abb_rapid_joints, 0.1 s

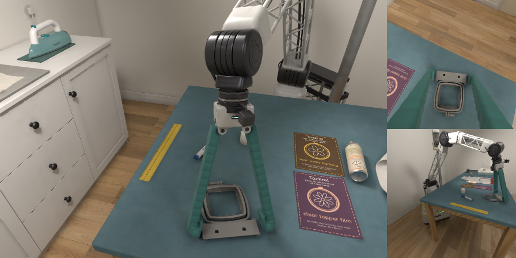R joints -31 35 75 12 55 -40, 926 598 30, 13 28 -95, 91 -42 0, 154. Torso joints 146. Camera 1196 889 613, -40 -70 -60, -87 50 -1
MoveAbsJ [-30.8,35.3,75.3,12.2,55.0,-40.1], vmax, fine, tool0;
g_MoveTo 153.9;
Set_torso [145.9];

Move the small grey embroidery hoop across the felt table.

MoveAbsJ [-30.8,34.7,73.1,11.8,57.7,-39.4], vmax, fine, tool0;
g_MoveTo 184.9;
